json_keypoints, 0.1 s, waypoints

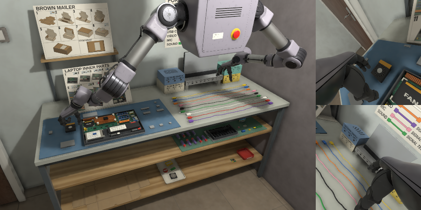R 320 -370 173, 0 0 -100, 97 25 0, 96, tips 15 -12 123, 26 105 124, 5 106 125, -16 106 122, -40 102 103. L 280 682 71, 0 -3 -100, -36 -93 3, 66, tips 15 -6 125, 24 -87 125, 5 -88 125, -11 -40 66, -27 -38 60. Base. Camera -858 607 814, 80 -32 -52, -37 -93 0
{"right": {"points": [319.5, -370.3, 292.6, 263.6, -384.4, 172.4, 376.0, -355.9, 172.7], "thumb": [15.0, -12.0, 123.1], "index": [25.9, 105.5, 124.4], "middle": [5.0, 106.3, 125.3], "ring": [-16.1, 106.2, 121.7], "little": [-39.7, 102.0, 103.2]}, "left": {"points": [279.6, 685.7, 191.1, 264.6, 642.0, 72.2, 295.7, 722.4, 70.0], "thumb": [14.7, -6.4, 124.6], "index": [24.2, -87.3, 125.3], "middle": [5.0, -87.9, 125.4], "ring": [-11.3, -40.1, 66.4], "little": [-27.0, -37.5, 60.0]}, "base": [0.0, 0.0, 0.000]}

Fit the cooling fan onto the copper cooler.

{"right": {"points": [319.0, -370.5, 292.7, 263.2, -384.3, 172.5, 375.7, -355.8, 173.0], "thumb": [15.0, -11.9, 123.1], "index": [25.9, 105.4, 124.4], "middle": [5.0, 106.2, 125.3], "ring": [-16.1, 106.2, 121.8]}, "left": {"points": [280.2, 693.2, 191.1, 272.0, 648.5, 71.9, 289.3, 732.9, 70.3], "thumb": [14.5, -5.7, 124.6], "index": [24.5, -87.6, 125.2], "middle": [5.0, -88.5, 125.4], "ring": [-11.6, -40.0, 66.0], "little": [-26.6, -37.4, 59.7]}, "base": [0.0, -0.5, 0.000]}
